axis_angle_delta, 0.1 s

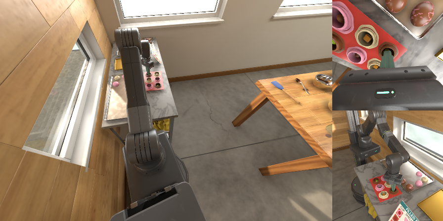R 735 -194 45, 0 0 -100, 89 46 0, 0. Base. Camera -100 -27 692, 52 -21 -83, -37 -93 0

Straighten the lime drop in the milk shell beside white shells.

position: -0.3 -0.1 -0.5; rotation: -0.25 -0.72 0.65 0.1
base: 0.0 0.0 0.0
